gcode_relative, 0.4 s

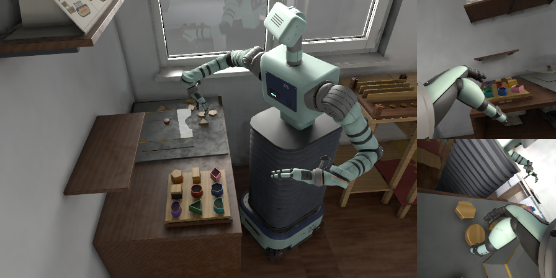R 251 -475 53, 0 0 -100, -13 99 0, 62, tips 13 2 104, 20 76 106, 6 76 105. L 308 248 163, 27 -74 -62, -84 14 -53, 81, tips 13 10 103, 18 -89 104, 3 -90 105. Base. Camera 929 795 1005, -38 -68 -63, -85 53 -6

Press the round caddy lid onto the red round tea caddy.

T1 G91 G1 X0.4 Y-0.9 Z-15.9 A-0.1 B-0.2 C0.0 S61.6
